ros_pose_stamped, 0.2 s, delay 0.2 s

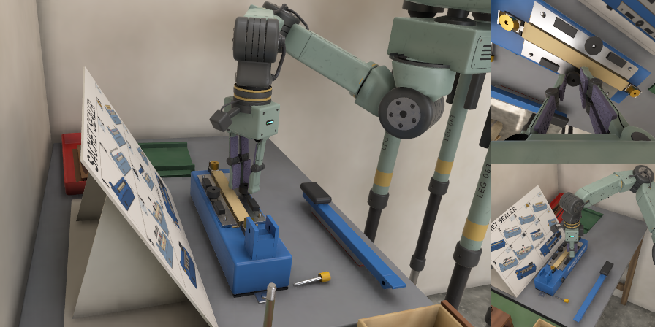R 615 -1 856, -1 0 -100, 30 -95 -1, 22. Base. Camera 986 619 1201, -47 -79 -40, -87 48 7
pose: {position: {x: 0.6149, y: -0.0013, z: 0.8555}, orientation: {x: -0.989, y: -0.150, z: 0.005, w: 0.003}}
gripper: {position: 0.0224}
base: {forward: 0.0000, left: 0.0000, turn_left: 0.000}

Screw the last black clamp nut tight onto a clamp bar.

pose: {position: {x: 0.6165, y: -0.0017, z: 0.8555}, orientation: {x: -0.943, y: 0.333, z: 0.002, w: 0.001}}
gripper: {position: 0.0170}
